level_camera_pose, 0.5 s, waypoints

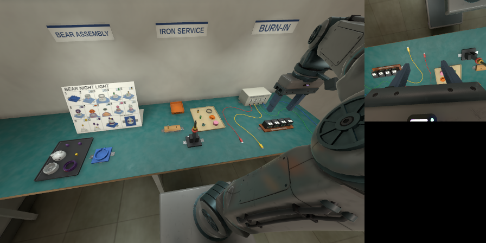R 368 291 355, 0 100 0, -100 0 -8, 68. Camera 642, 0 72 70, 100 0 0
R592573339500600500400500492068

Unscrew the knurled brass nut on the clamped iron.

R568581346500600500420500560045
